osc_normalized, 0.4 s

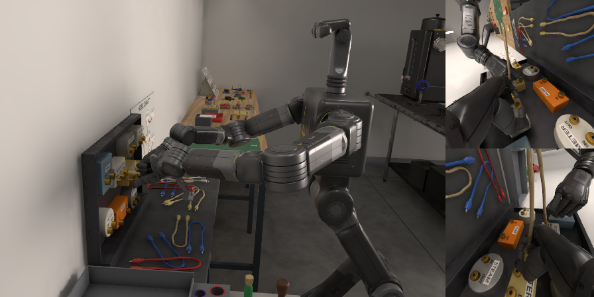R 626 81 991, 73 0 -69, 0 100 0, 0, tips 18 41 102, 20 48 105, 7 45 62, -10 43 56, -22 42 51. L 604 223 1044, 86 -9 -50, 17 98 11, 13, tips 18 -27 106, 17 -67 108, 6 -44 74, -10 -40 66, -21 -39 59. Base. Camera 327 1339 1513, 2 -96 -29, -100 -3 4

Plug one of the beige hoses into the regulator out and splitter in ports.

[-0.039, 0.034, -0.011, 0.003, 0.010, -0.002, 1.00, 0.000, 0.010, 0.001, 0.001, -0.011, -0.002, 0.000, 0.000, 0.000, 0.000, 0.000, 0.000, 0.000, 0.000, 0.000, 0.021, 0.003, -0.012, 0.000, 0.008, 0.000, 0.72, 0.000, 0.000, 0.000, 0.000, 0.000, 0.000, 0.000, 0.000, 0.000, 0.000, 0.000, 0.000, 0.000, 0.000, 0.000, 0.007, 0.001, 0.000]
